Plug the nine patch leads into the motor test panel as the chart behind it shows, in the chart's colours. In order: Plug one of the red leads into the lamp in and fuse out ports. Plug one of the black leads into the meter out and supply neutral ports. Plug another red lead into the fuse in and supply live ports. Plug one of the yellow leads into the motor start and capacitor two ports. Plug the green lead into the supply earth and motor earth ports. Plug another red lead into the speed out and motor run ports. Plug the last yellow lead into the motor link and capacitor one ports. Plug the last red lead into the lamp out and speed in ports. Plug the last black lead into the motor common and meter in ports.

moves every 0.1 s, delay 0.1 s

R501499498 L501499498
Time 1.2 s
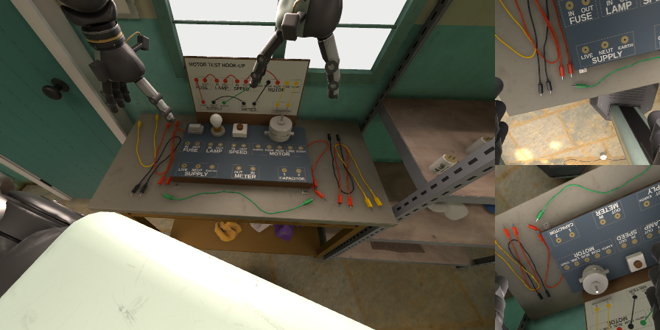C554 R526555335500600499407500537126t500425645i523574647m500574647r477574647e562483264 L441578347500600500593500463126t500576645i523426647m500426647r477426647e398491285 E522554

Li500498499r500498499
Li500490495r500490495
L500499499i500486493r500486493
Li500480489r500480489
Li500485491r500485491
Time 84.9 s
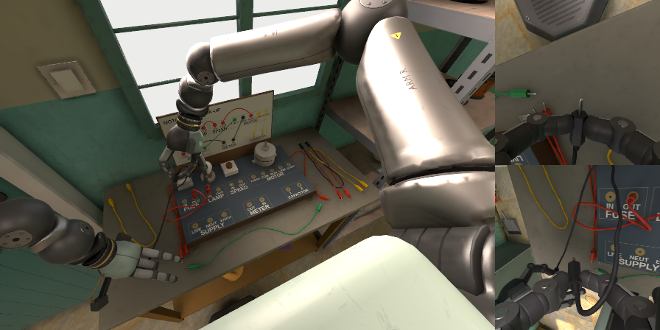C549 R458611333468589466583543535005t500485645i523584643m500508647r477579645e555525338 L438647282525597502403525506006t500514628i523415641m500490631r477415641e368547238 E476549

R552510503503502490500 L529471519506515489500t500489494i500501501m500520485r500501500
R551512503504502489500 L531472520506514489500
R549515502504502489500 L532474520506513488500t500488493i500502501m500522483r500501501
R547520502504502490500 L532477520507513488500
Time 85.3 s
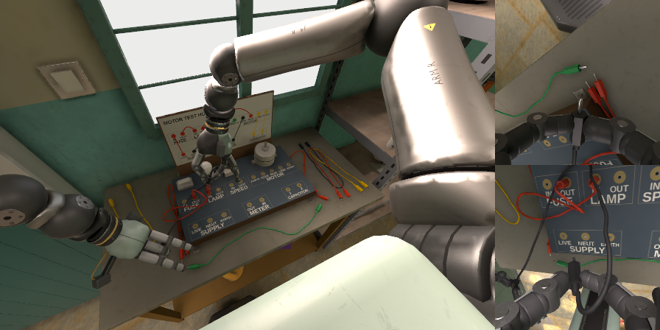C549 R480616335481594472590528534005t500485645i523584643m500508647r477579645e564521336 L450634291541591502413539530006t500514629i523415641m500490631r477416641e369543240 E476549

R545524502504501490500e510502499 L533478521509513488500t500487493i500502501m500523482r500502501
R539529502504501489500 L534478522510513488500e508500516
R532533501504502489500e497515506 L534479522510513489500t500486492i500503501m500524481r500503501
R523534500504502490500e491521509 L531482520510512489500i500503501m500525480r500502501
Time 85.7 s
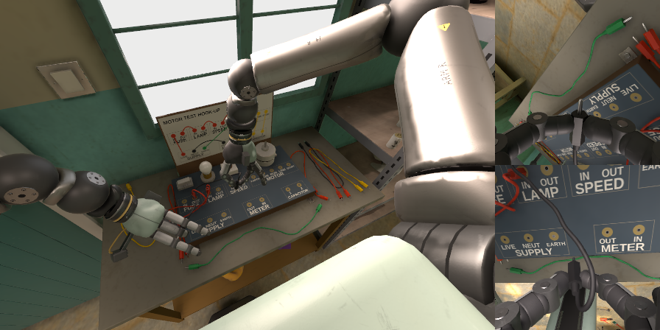C549 R499626336495597477593512533005t500485645i523584643m500508647r477579645e569522336 L464624300557582503428548551006t500513629i523416642m500490631r477417643e371543246 E476549

R515532500504502491500 L529485518510511488500t500486491i500503501m500526479r500502501
R507527499503501494500 L526486517511511488500
R502521498e492516505 L521489513511511489500t500485491i500502501m500527477r500502501
R501511499e499514504 L518490511512510489500
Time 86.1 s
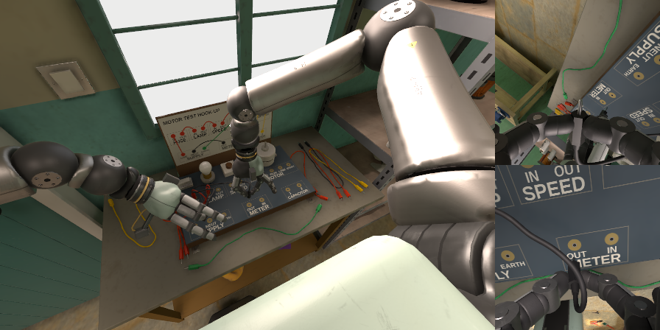C549 R506641336507598482595499531005t500485645i523584643m500508647r477579645e565531339 L479617309571570503449549571006t500513629i523420643m500490632r477419644e375547254 E476549

R501503499e500507502 L515493508512509489500
R500499499501500500500 L508496504508505493500i500501501r500502501
hold
hold
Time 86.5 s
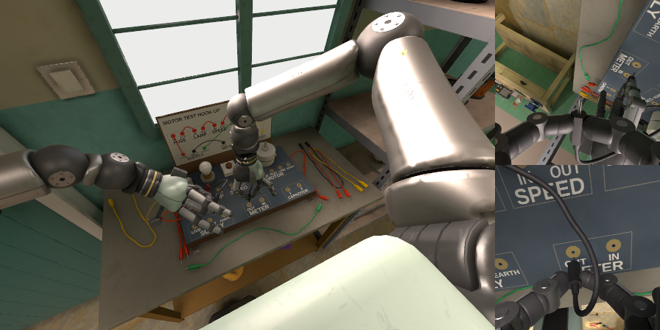C549 R506643336507598483595499531005t500485645i523584643m500508647r477579645e565533340 L484614312579561503463544582006t500513629i523421644m500490632r477421644e375550254 E476549

L500499499
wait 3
R500500499
hold
hold
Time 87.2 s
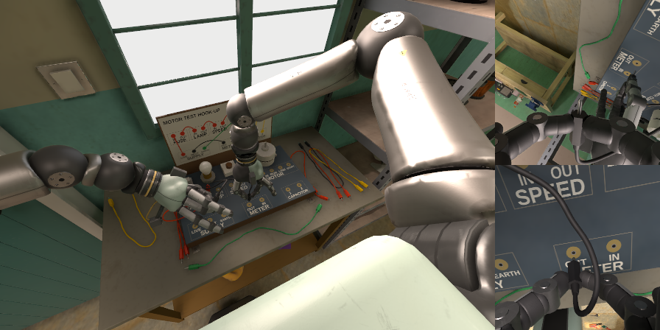C549 R506643336507598483595498531005t500485645i523585643m500508647r477579645e565533340 L484614312580560504463544582006t500513629i523422645m500490631r477422645e375550254 E476549

R500499499 Li500501500m500527476
hold
R500500498
R500503497500500499500
R500505497
R500506497500500499500
R501504498
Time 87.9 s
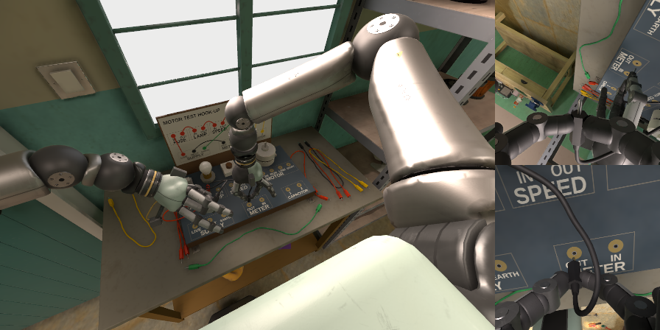C549 R506645336508598483595498531005t500485645i523585643m500508647r477579645e564533340 L484614312580560504463544582006t500513629i523423645m500490631r477422645e375550254 E476549

R501502498
hold
hold
hold
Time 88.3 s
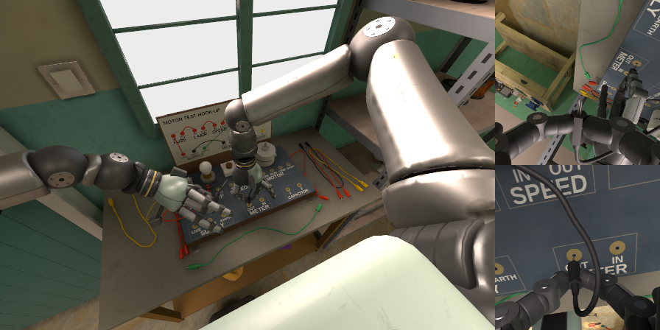C549 R506646335509598483595497531005t500485645i523585643m500508647r477579645e563534341 L484614312580560504463544582006t500513629i523423645m500490631r477422645e375550254 E476549

R500501499
R501504500 Lt500485492m500527475
R501506500
R500506499
R500506499
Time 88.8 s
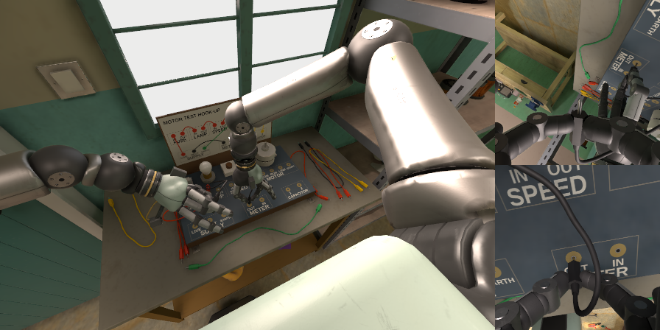C549 R506648336509598483595497531005t500485645i523585643m500508647r477579645e563535341 L484614312580560504463544582006t500513629i523423645m500490631r477422645e375550254 E476549

R501507499
R501509499
R500509499e497511502
R501511499e497515502
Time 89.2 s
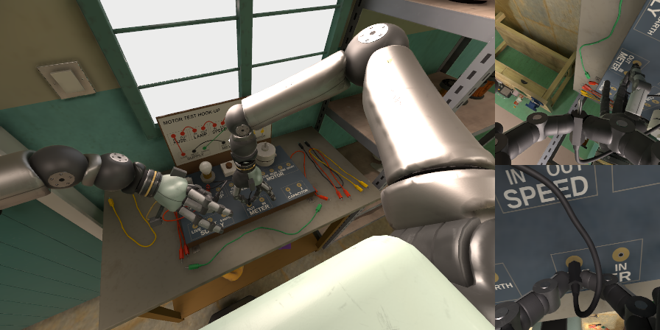C549 R506650336508598483595497531005t500486644i523585643m500508647r477579645e562537341 L483614313580560504463544582006t500513629i523423645m500490632r477422645e375550254 E476549

R501512499e498516502
R502511499e500513502
hold
hold
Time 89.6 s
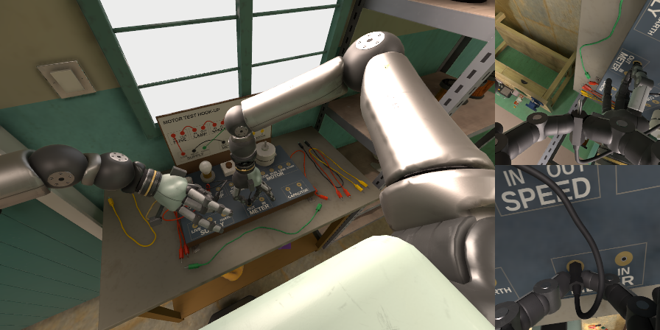C549 R506651336509598483595497531005t500487644i523585643m500509646r477579645e563540342 L483614313580560504463544582006t500513629i523423645m500490632r477422645e375550255 E476549

Lm500528474
Rt500521490i500503498m500467481
R501504499t500507497i500501499m500488495
R501501499t500499500i500501500m500499500
Rm500499500
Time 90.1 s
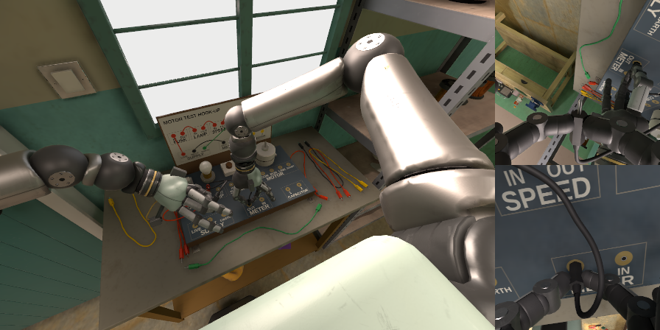C549 R506651336509598483595497531006t500486644i523583644m500510647r477579645e563540342 L483614313580560504463544582006t500513629i523423645m500490632r477422645e375550255 E476549

R501501499t500499500i500502499m500500499
Rm500500499
R501499499t500497500i500502499m500503500r500503499
R501489499t500493500i500507495m500508500r500510495
R501477499t500491500m500509500r500516490
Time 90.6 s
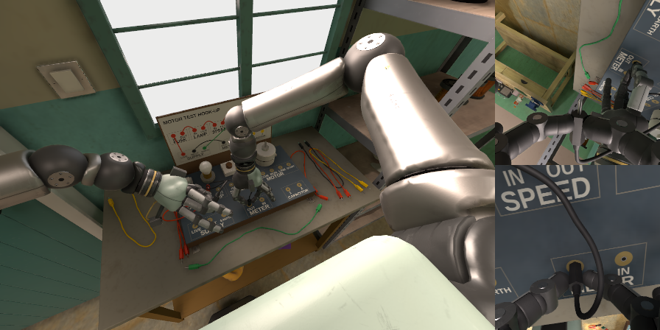C549 R506651336509598483595497531010t500484644i523585642m500512646r477579645e563540342 L484614313580560504463544582006t500513629i523423645m500490632r477422645e375550254 E476549

R500466498t500494501i500511492m500506500r500515490
R499458497499500500500t500498501m500502500r500513491
R498454497494501504500t500501501i500508494r500509493
R498455497488502509500t500503500i500509492r500505495
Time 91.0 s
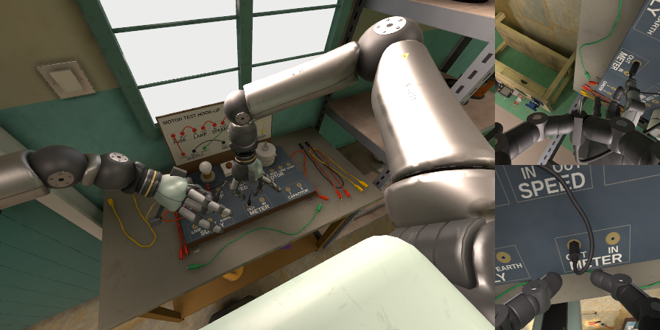C549 R506638335508598483595497531025t500476645i523593637m500520646r477597634e566533340 L484614312580560504463544582006t500513629i523423645m500490632r477422645e375550254 E476549

R497455497485501511500r500503497
R495456495484501512500i500507494r500503497e521492493 Lt500486493m500528473
R491456493484502512500t500501500r500503498e519492493
R489459490485502512500i500503498e514498495
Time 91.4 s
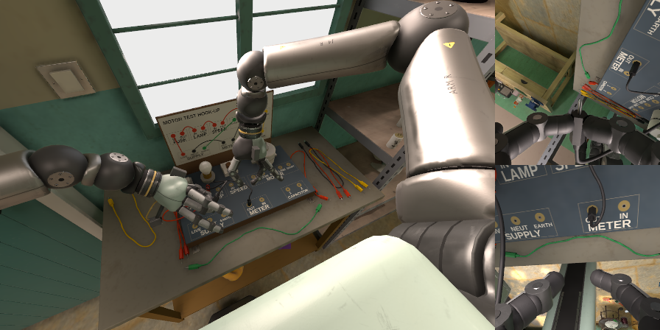C549 R504618334493593463594518527023t500479645i523598633m500520646r477599632e578528336 L483614312580560504463544582006t500513629i523423645m500490631r477422645e375550254 E476549

R486463487485501512500i500503497r500503497
R484470485485501512500
R483482483484502512500
R484495482485502512500
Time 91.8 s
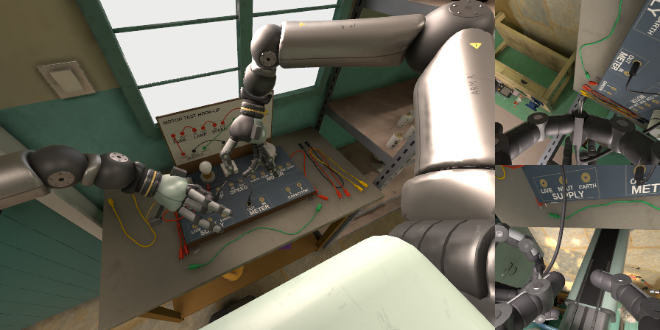C549 R498602329476580445590540519022t500479645i523602630m500520646r477602630e584529335 L483614313580560504463544582006t500514629i523423645m500491631r477422645e375550254 E476549

R487504483485502513500
R491507485486502512500
R496506491491502508500
R499502496497501503500
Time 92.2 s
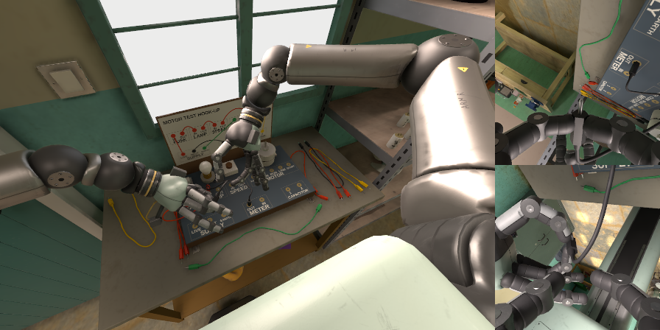C549 R492602322462560430581558506022t500479645i523603629m500520646r477603629e589540336 L483614312580560504463544582006t500514629i523423645m500491631r477422645e375550254 E476549

hold
hold
hold
hold
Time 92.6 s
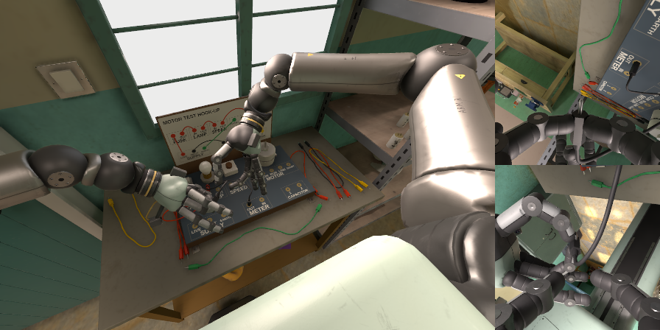C549 R491602321460557429580560503022t500479645i523603629m500520646r477603629e590542336 L483614312580560504463544582006t500514629i523423645m500491631r477422645e375550254 E476549

R496506494502496503500
R492512490504493506500
R489515488503494505500
R489514490
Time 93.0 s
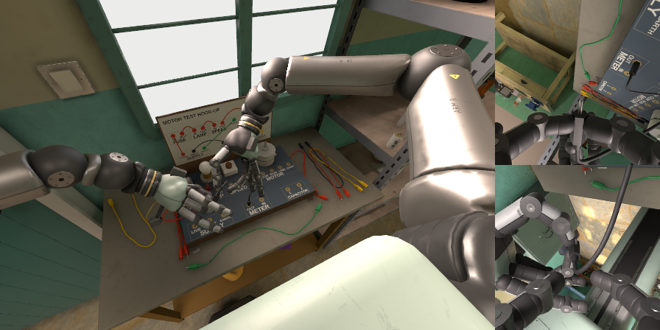C549 R490605319461558428577563509022t500479645i523603629m500520646r477603629e588543336 L483614312580561504463544582006t500514629i523423645m500491631r477422645e375550254 E476549

R491512492
R494508493
R497504496
hold
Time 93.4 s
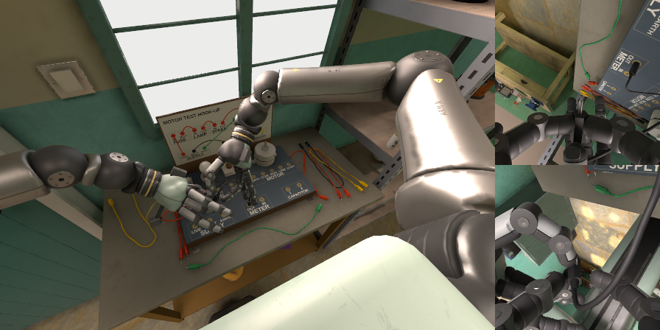C549 R486611316462558428576564511022t500479645i523603629m500520646r477603629e585546338 L484614312580560504463544582006t500514629i523423645m500491631r477422645e375550254 E476549

R500499499
Rt500501500m500499500
Rt500505500m500496500
hold
Rt500505500m500496500
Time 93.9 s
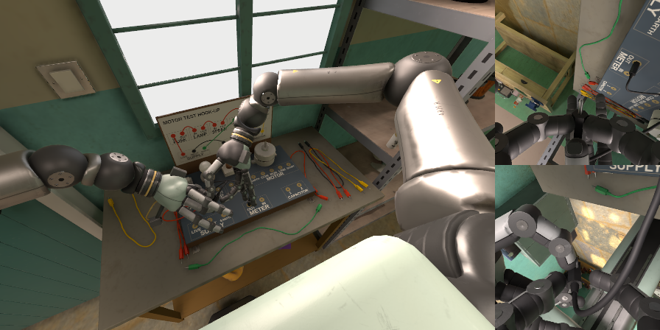C549 R486611316462558428576564511018t500481645i523603629m500518646r477603629e585546338 L483614312580560504463544582006t500514629i523423645m500491631r477422645e375550254 E476549

Rt500505500m500496500
Rt500499500m500496500 Lm500527472
Rt500499500m500496500
Rm500495500
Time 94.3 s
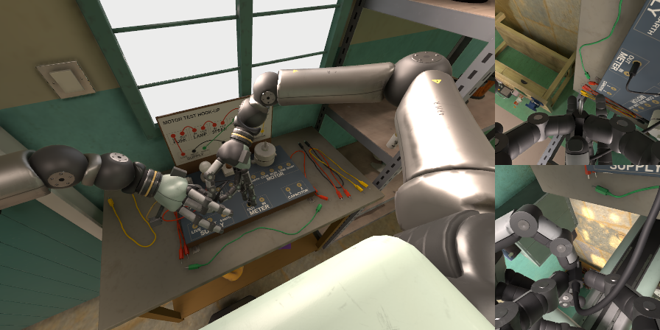C549 R485611316462558428576565511012t500483645i523603629m500513646r477603629e585546338 L484614312580561504463544582005t500514629i523423645m500491631r477422645e375550254 E476549

Rm500495500
Rm500495500
Rt500507498i500499501m500492497r500499501
Rt500518492i500495504m500477487r500495504
Rt500527486i500494505m500465476r500494505
Rt500528485i500494505m500463473r500494505
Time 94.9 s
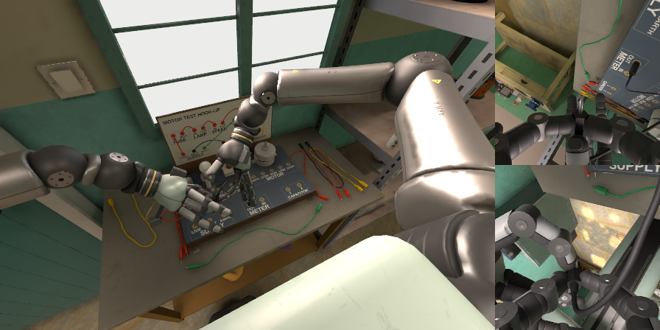C549 R486611316462558428576564511006t500484645i523600631m500508646r477600631e585546338 L483614313580560504463544582005t500514629i523423645m500491631r477422645e375550254 E476549

Rt500528485i500494505m500462473r500494505
Ri500494505r500494505
Ri500493505r500493505
Ri500493504r500493504
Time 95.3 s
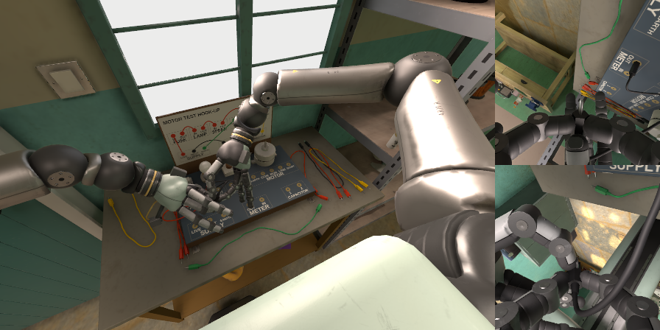C549 R485611316462558428576564511005t500485644i523593637m500508646r477593637e585546338 L484614313580561504463544582005t500514629i523423645m500491631r477422645e375550254 E476549

Ri500493504r500494504
Ri500493504r500493504 Lt500489495m500522481
Ri500493504r500493504 Lt500496498m500509494
Ri500494503r500496502 Lt500501500m500500501
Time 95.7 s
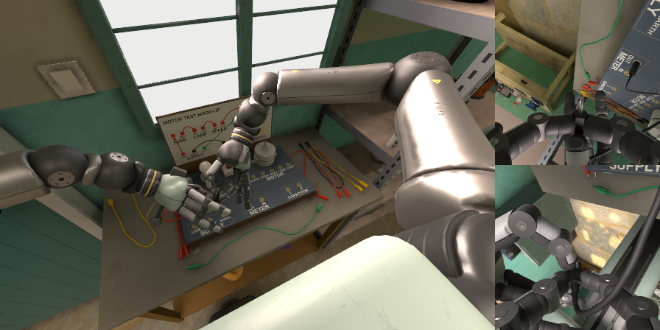C549 R485611316462558428576564511005t500485644i523585642m500508646r477585642e585546338 L484614313579561504463544582005t500514629i523423645m500491631r477422645e375550254 E476549

Rr500497501 Lm500499500
Ri500497501r500497501 Lt500501500
Lt500501500m500498500
Ri500498501r500497501 Lt500504500i500498499m500496500r500498499
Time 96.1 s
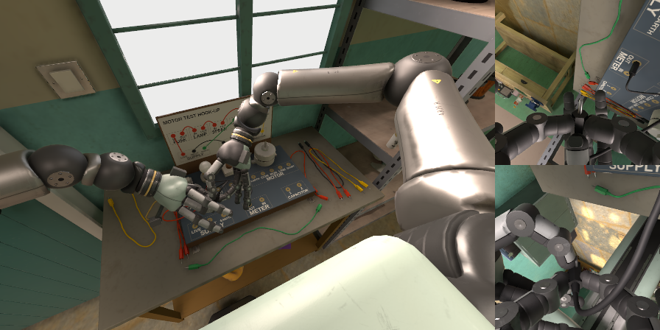C549 R486611316462558428576564511005t500486644i523579644m500508646r477580644e585546338 L483614312580561504463544582008t500515630i523423645m500490632r477422645e375550254 E476549

Lt500508499i500491495m500491499r500491495
Lt500508499i500486493r500486492
Lt500504499i500482489r500486492
Lt500501500i500486491m500498500r500488492
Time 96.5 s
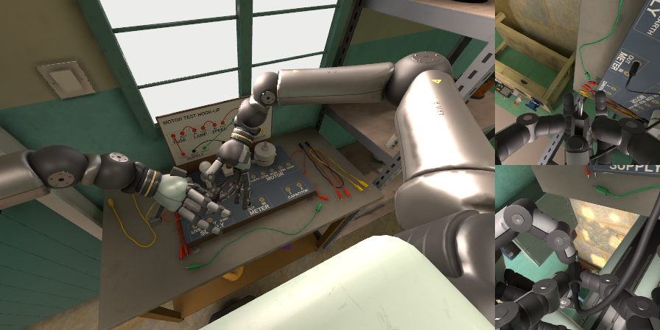C549 R486611316462558428576564511005t500486644i523578645m500508646r477578645e585546338 L483614312580560504463544582022t500522629i523412640m500482631r477412639e375550254 E476549

Lt500499500i500490492r500490493
Li500493495r500492493
Lr500494495
Li500497498
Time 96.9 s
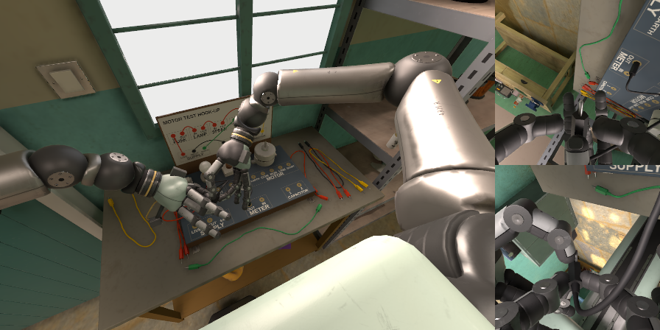C549 R486611316462558428576564511005t500486644i523578645m500508646r477578645e585546338 L483614312580560504463544582023t500521628i523399630m500481631r477400631e375550254 E476549

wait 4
L500500498
L499500498
hold
hold
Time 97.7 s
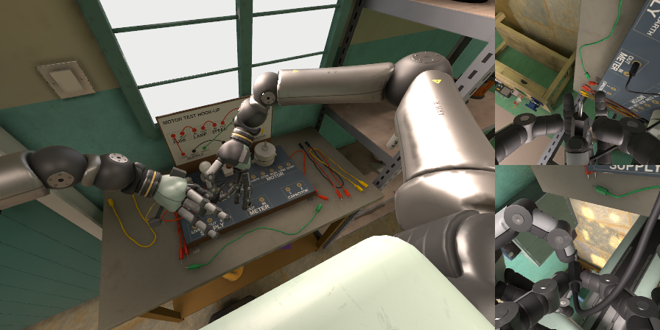C549 R486611316462558428576564511005t500486644i523578645m500508646r477578645e585546338 L483614312580560504463544582023t500521629i523397629m500481631r477397629e375550254 E476549

hold
R501492505 L491501494
R499485510501500499500 L482503489
R491481509506501494500 L479504488495496505500
R482483505511501488500 L480505489490492510500
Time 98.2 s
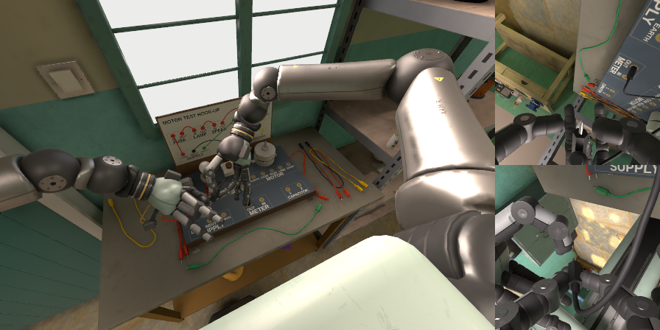C549 R485608318462558428576564511005t500486644i523578645m500508646r477578645e584544338 L479615310579561504463544582023t500521629i523397629m500481631r477397629e372550250 E476549

R477497504513501486500 L481508489488490512500e500485498
R477516503513502486500 L481512489489490512500
R482531503514502486500 L481516489489489513500
R489537501515502487500 L482518488489488513500
